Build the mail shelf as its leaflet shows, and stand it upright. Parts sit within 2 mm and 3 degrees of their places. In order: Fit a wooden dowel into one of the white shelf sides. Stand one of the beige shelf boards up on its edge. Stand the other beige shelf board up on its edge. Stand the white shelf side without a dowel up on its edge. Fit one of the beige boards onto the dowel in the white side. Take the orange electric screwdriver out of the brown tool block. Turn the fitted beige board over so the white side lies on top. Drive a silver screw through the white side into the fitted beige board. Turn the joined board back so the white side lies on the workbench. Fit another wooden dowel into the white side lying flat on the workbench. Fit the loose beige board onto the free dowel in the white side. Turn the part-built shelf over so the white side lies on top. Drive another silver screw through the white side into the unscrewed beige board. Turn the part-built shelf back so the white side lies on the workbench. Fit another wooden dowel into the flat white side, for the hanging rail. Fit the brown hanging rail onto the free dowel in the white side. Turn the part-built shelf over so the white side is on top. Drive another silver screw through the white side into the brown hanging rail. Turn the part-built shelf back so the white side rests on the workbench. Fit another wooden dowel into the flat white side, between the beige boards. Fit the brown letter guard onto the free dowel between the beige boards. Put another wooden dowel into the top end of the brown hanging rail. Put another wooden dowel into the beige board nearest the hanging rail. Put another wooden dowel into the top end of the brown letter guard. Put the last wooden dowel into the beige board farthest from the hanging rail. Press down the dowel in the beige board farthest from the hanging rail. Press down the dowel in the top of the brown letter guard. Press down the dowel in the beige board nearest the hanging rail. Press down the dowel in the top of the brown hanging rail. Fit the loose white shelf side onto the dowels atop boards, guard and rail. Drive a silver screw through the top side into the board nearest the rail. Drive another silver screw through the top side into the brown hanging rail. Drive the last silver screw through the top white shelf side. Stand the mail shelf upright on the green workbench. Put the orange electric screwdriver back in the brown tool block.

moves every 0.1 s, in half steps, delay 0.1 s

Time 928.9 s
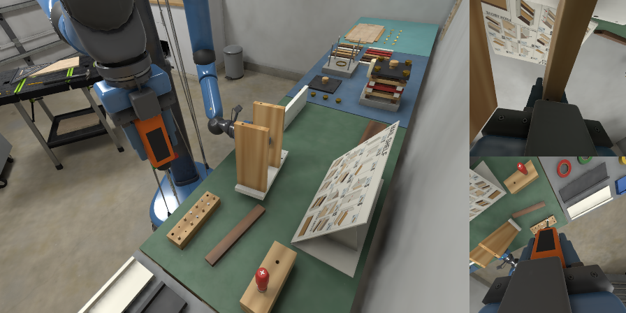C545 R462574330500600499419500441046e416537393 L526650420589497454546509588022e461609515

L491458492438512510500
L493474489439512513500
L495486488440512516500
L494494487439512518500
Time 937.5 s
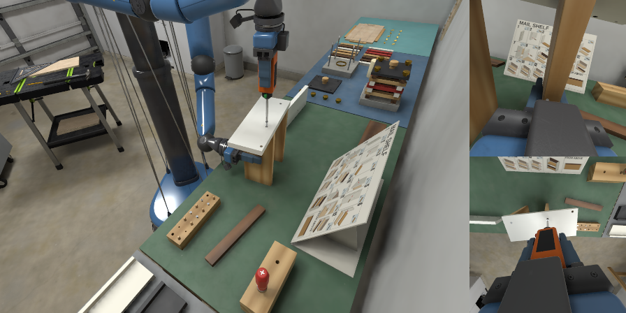C545 R519584403501600500464500407046e445538432 L517659405590500456456500410022e464609492

hold
hold
R502542501
hold
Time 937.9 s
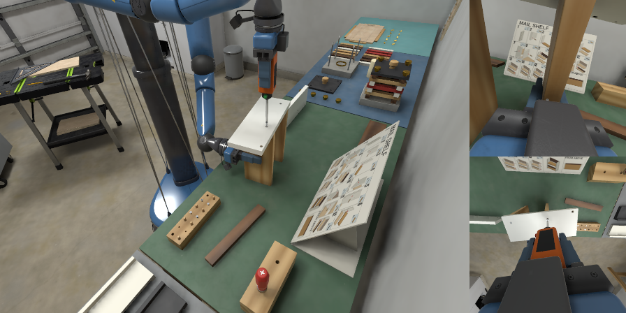C545 R519585403501600500464500407046e445538432 L517659405590500456456500410022e464609492

R501542498
R501542498
hold
hold
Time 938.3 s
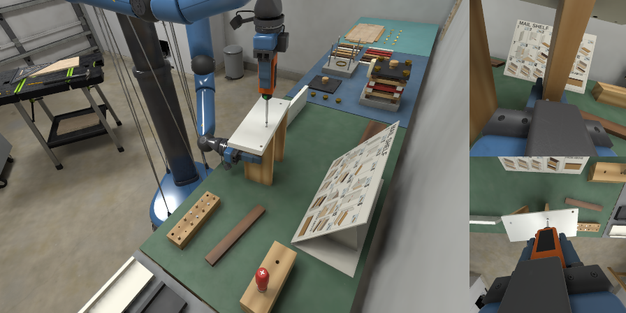C545 R519585403501600500464500407046e445538432 L517659405590500456456500410022e464609492

R502542501
hold
hold
R501542498
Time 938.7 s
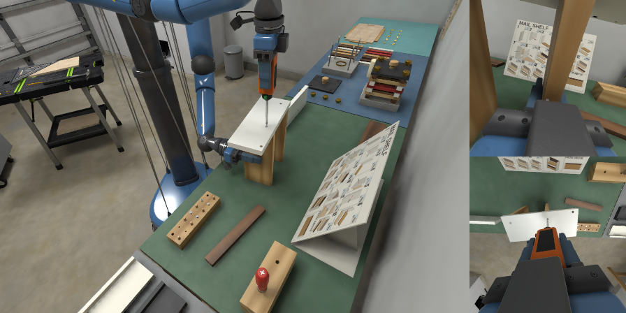C545 R519585403501600500464500407046e445538432 L517659405590500456456500410022e464609492

hold
R500542500
hold
R502542501
